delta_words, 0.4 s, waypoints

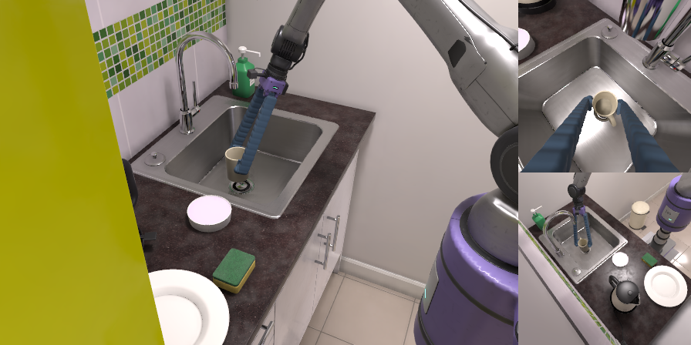R -69 868 1208, -38 92 -11, -26 1 97, 81. Camera 1717, 0 61 79, 100 0 0

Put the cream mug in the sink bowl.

R left 2 down 24 away 5 tipaway 1 cw 1 close 19
